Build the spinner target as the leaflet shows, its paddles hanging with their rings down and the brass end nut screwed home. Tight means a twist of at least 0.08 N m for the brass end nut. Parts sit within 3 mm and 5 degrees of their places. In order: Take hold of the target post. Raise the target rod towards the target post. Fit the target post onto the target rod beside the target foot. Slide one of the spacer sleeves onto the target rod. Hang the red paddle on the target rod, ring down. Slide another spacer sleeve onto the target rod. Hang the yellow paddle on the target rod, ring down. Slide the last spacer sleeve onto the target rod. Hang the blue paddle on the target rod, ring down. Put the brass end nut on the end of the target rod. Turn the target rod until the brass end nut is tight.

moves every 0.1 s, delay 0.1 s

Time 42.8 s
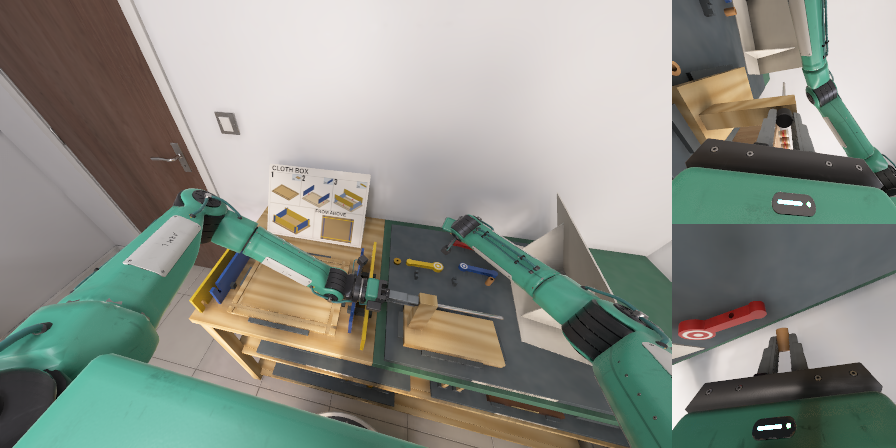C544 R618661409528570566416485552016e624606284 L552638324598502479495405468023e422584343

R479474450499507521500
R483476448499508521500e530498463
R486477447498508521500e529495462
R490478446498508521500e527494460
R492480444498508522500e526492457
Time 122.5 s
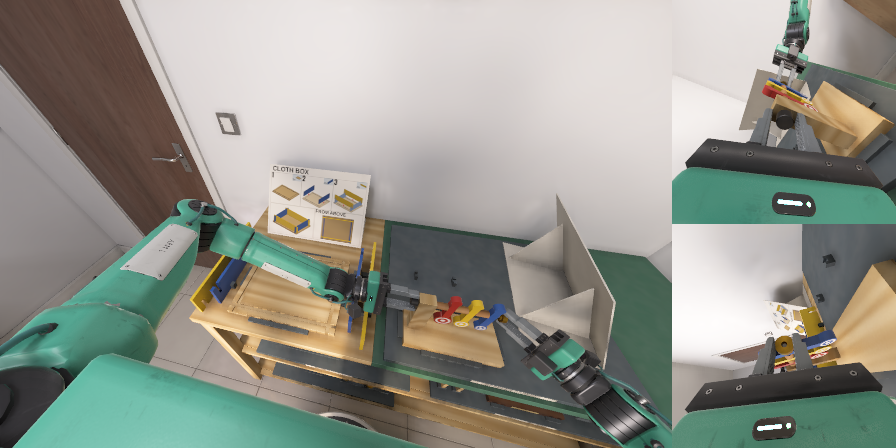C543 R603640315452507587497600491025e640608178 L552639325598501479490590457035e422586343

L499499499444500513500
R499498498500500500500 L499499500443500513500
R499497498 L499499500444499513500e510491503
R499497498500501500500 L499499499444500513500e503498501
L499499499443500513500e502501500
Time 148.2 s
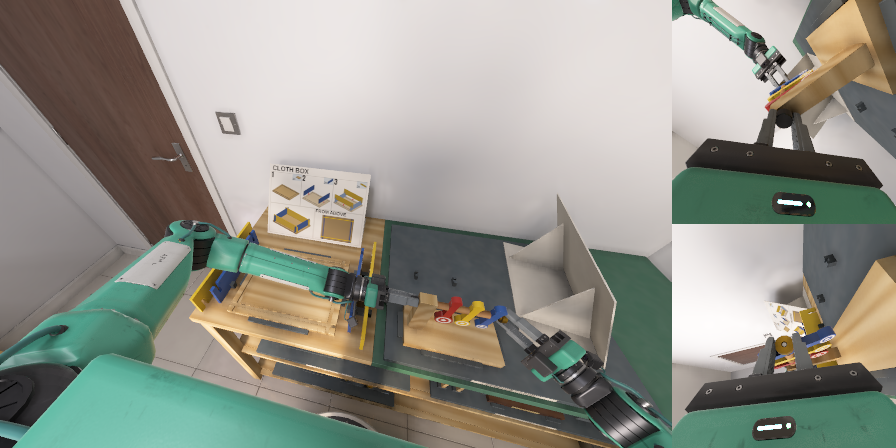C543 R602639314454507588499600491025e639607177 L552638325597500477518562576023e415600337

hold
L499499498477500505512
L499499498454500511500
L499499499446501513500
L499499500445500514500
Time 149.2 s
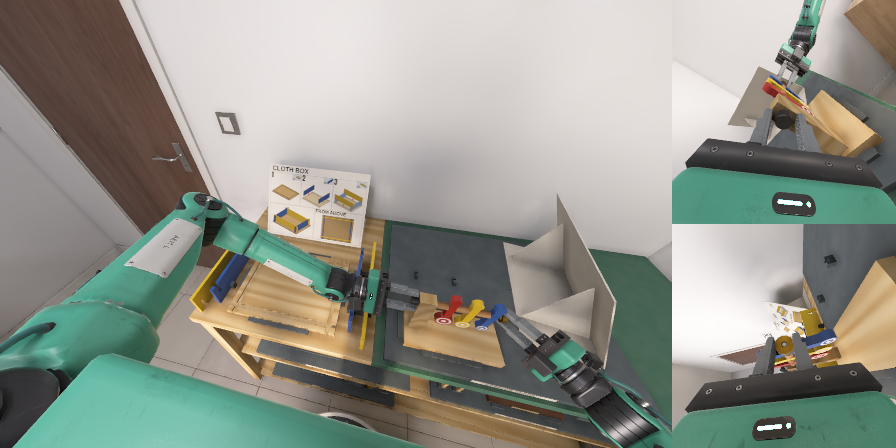C543 R602639314454507588499600491025e639607177 L552638325597500477487581443035e425583345

L499499499445500513500e511488504
L499500499445500513500e507495502
L499499500446500514500e501500500
L499499500446500514500e498503499
L498499499449500512500e499503499
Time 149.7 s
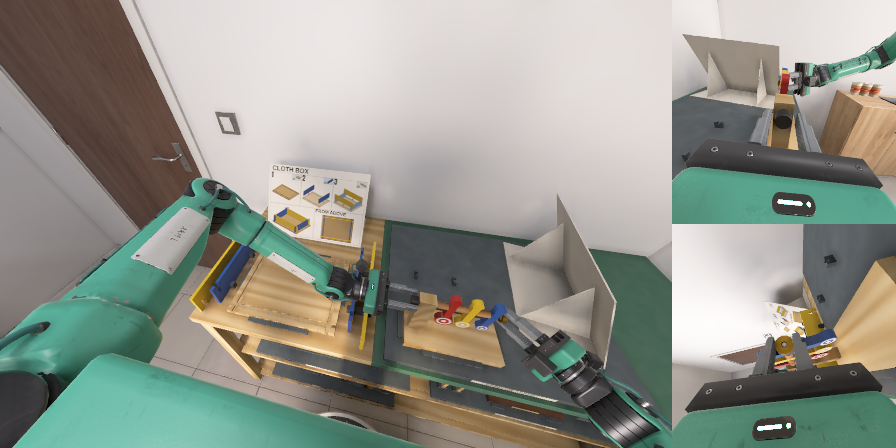C543 R602639314454508588499600491025e639607177 L552638325597500477477487404035e428580345

L498499499468500508500
L499499499
hold
hold
L499499499514500496483
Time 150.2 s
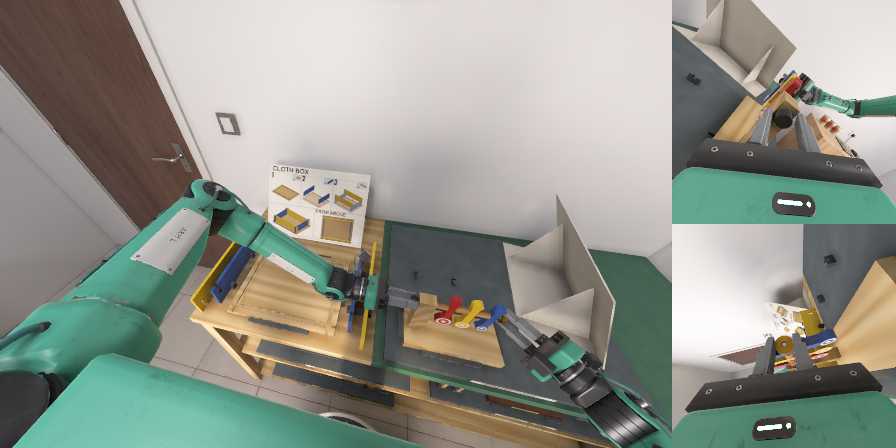C543 R602639314454507588498600491025e639607177 L552639325597500476480449416035e428580346

L499499499527500493500
L498499499531500492500
L498499499532500491500
L499499499532500491492
R499499499 L499499499499500500500
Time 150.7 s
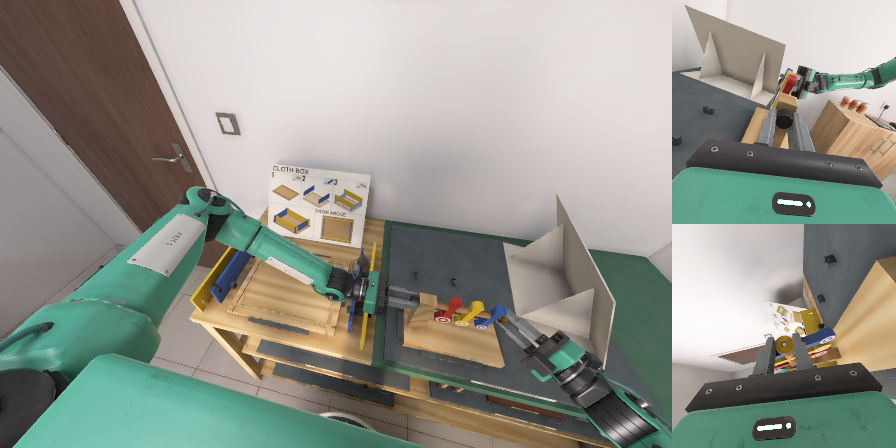C543 R602639314454507588499600491025e639608177 L552639325597500477477499403023e423586344

hold
hold
hold
hold
L498499499504500499500
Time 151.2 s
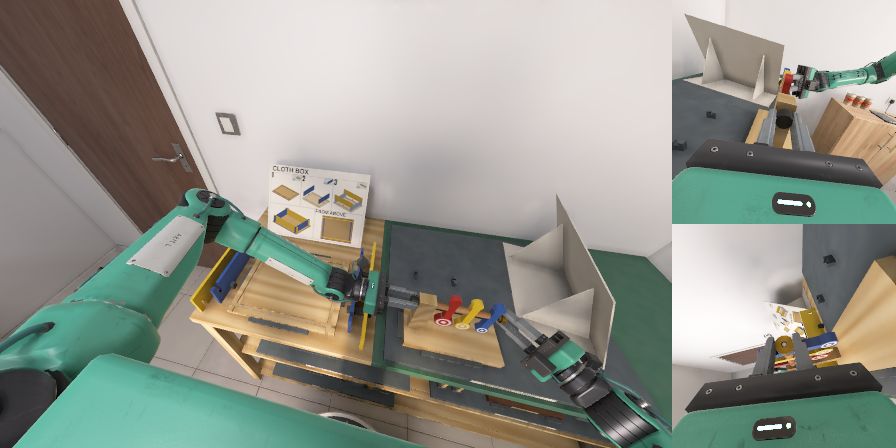C543 R602640314454508588498600490025e639607177 L552639325597500477477492403023e424585344

L499499499509500498500
R499498499501500500500 L499499499512501497500
R499498499500500500500 L499499499512501497500
L499499499508500498500
hold
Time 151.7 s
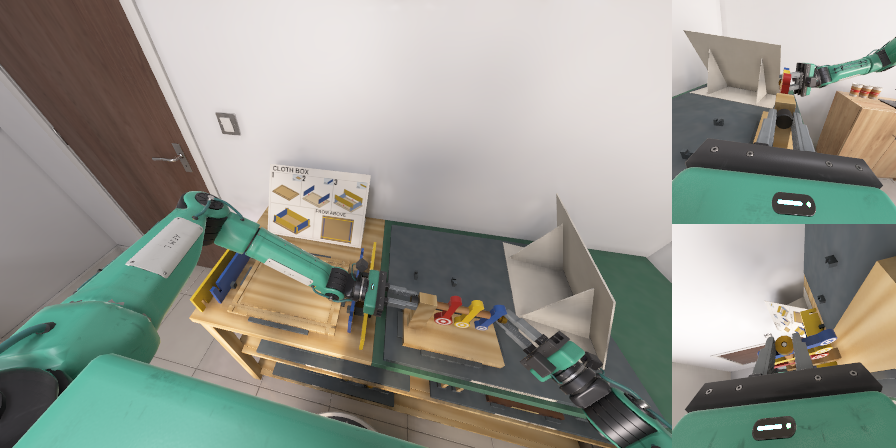C543 R602639314454507589499600492025e639608177 L552639325597500477477509403023e423587343

hold
R499499499499500500521
R500499496
R506498486 L499498499501501500500
R512497475 L500498499501501501500
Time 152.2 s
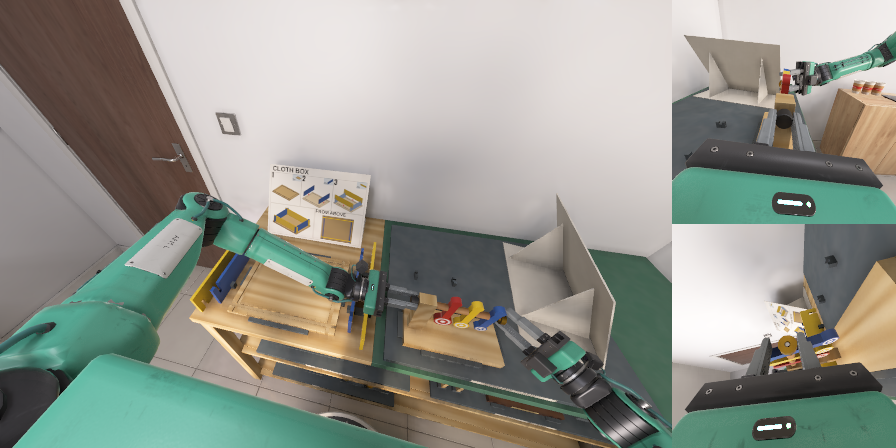C543 R603639313454507588499600491046e638606174 L552639325597500477477510403023e423586343

R514497468 L500498498501500502500
R515496467 L500498498500500502500
R515496469 L499499499498500503500
R513497473 L499499499497500503500
R507498484 L499499499497500502500
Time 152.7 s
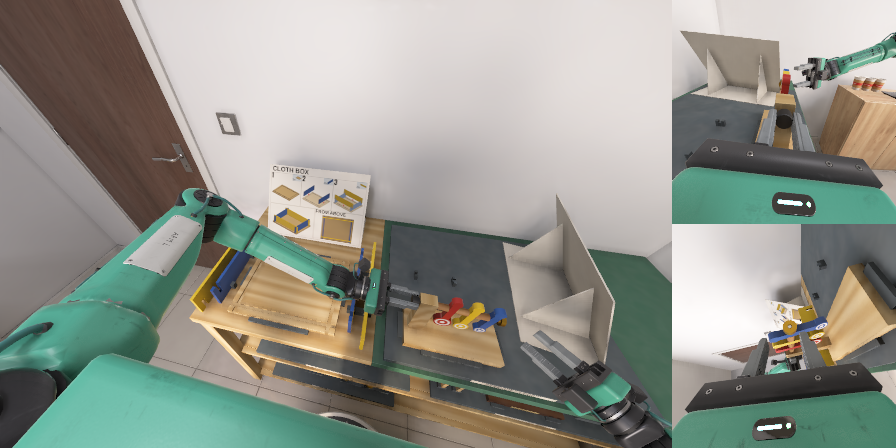C543 R611638297454508588499600491046e633597161 L553638325597505477477508403023e423584344

L499499499498500502500
L499499499499500501500
hold
hold
hold
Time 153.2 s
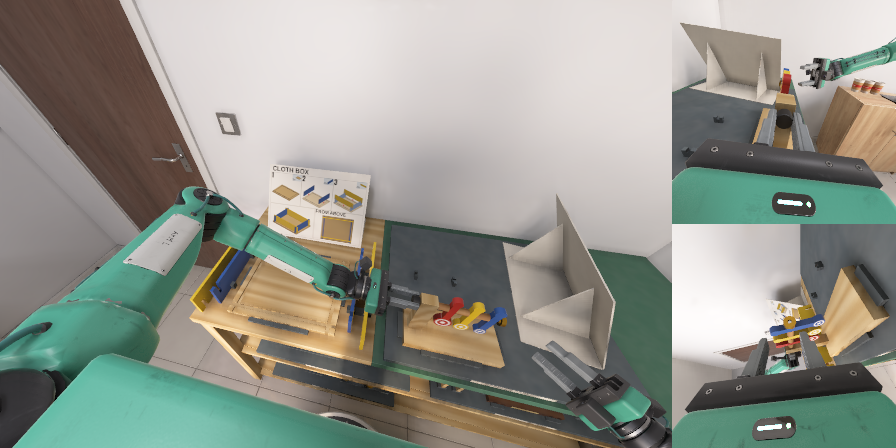C543 R613638294454507588499600491046e633597160 L553638325597506477477505403023e423583344

L498499499500500500523
hold
hold
hold
L492499501
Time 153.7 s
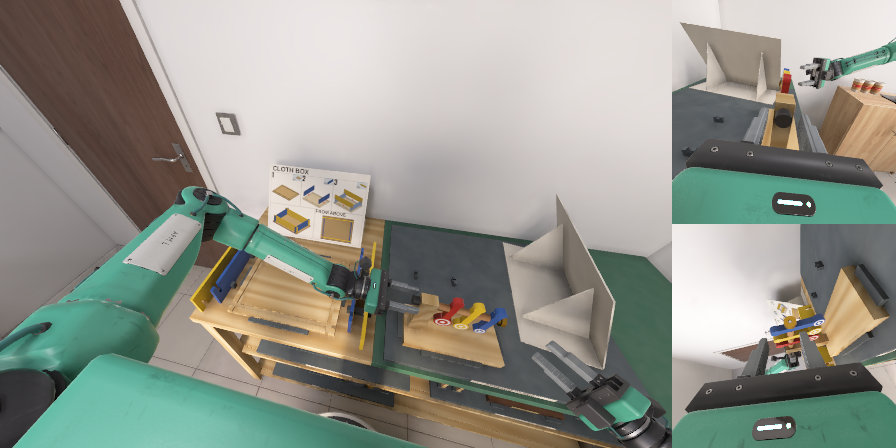C543 R613638294454507588499600491046e633597160 L553638325597506477477505403046e423583344

L479498504
L468497507
L463496508
L464497508
L467497508
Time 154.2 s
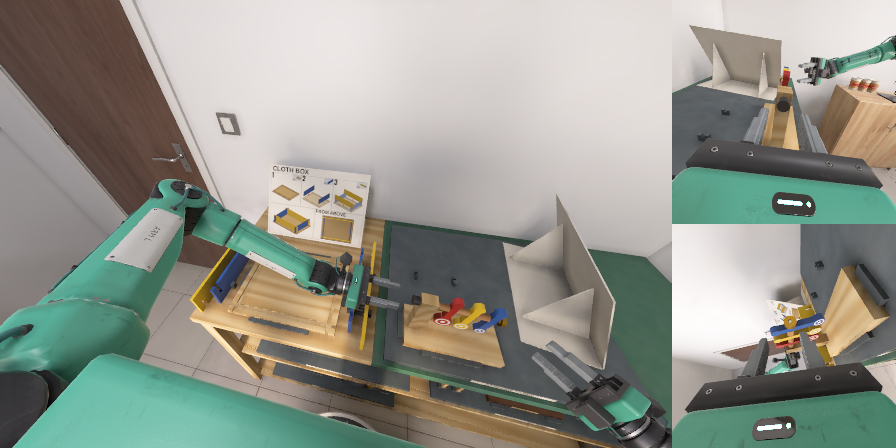C543 R613638294454507588499600491046e633597160 L537637329597506477477505403046e412577343

R500499499 L476498505
L489499502
R499499499
hold
L499499499
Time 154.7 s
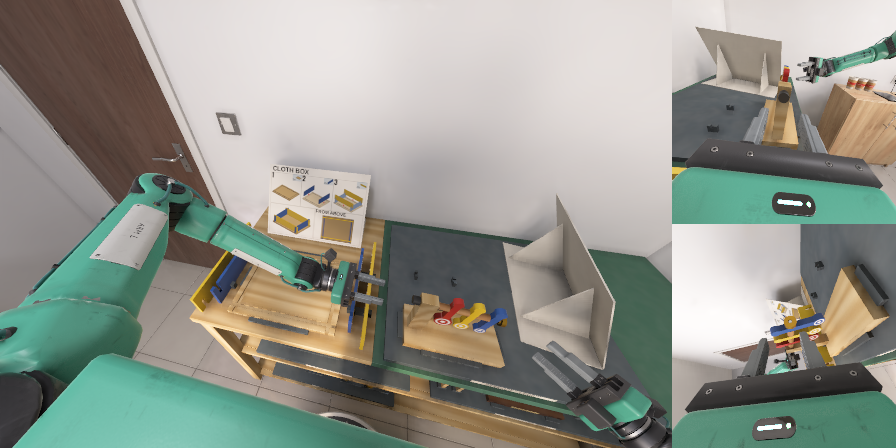C543 R613638294454507588499600491046e633597160 L531637330597506477477505403046e408574342

L508499497500500500489
L524500493
L536502491
L538502490
L533501491500499500500
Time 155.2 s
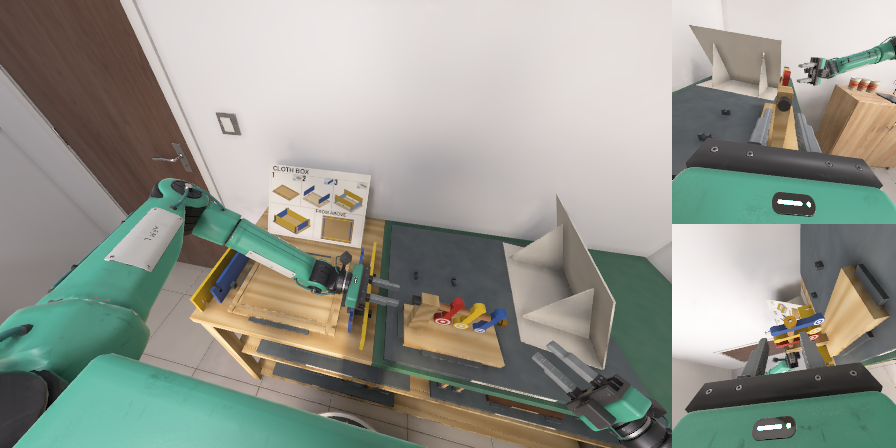C543 R613638294454507588499600491046e633597160 L545638327597506477476505403035e417580344

L526501492
L516501494
L506499498
hold
hold
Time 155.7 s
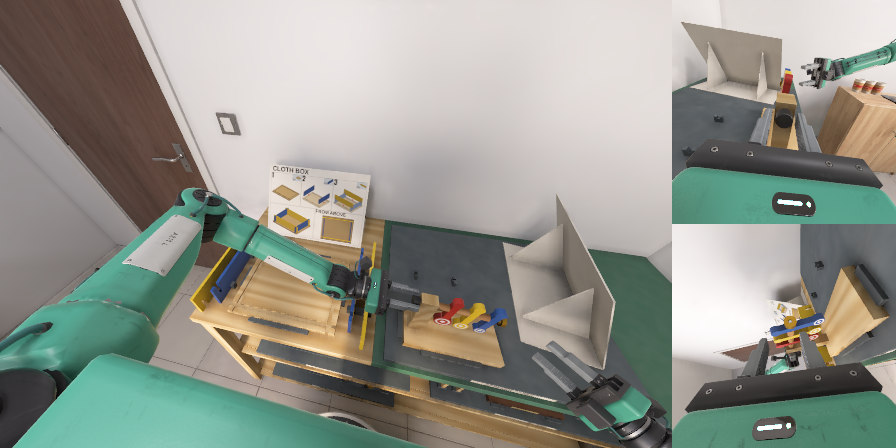C543 R613638294454507588499600491046e633597160 L553638325597506478477505403035e423584344

hold
hold
L499499499500500500465
hold
hold
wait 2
